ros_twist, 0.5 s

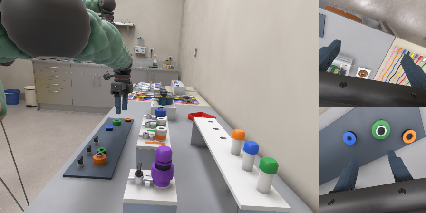R 661 42 91, 0 -1 -100, 39 92 -1, 53. L 557 417 368, 0 0 -100, 0 100 0, 110. Base. Camera 701 -782 335, 15 95 -26, 99 -13 7

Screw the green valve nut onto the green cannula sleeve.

right_twist: {linear: {x: -0.046, y: 0.063, z: -0.042}, angular: {x: 0.01, y: -0.01, z: 0.48}}
right_gripper: {position: 0.053}
left_twist: {linear: {x: 0.000, y: 0.000, z: 0.000}, angular: {x: 0.00, y: 0.00, z: 0.00}}
left_gripper: {position: 0.110}
cmd_vel: {linear: {x: 0.000, y: 0.000}, angular: {z: 0.000}}
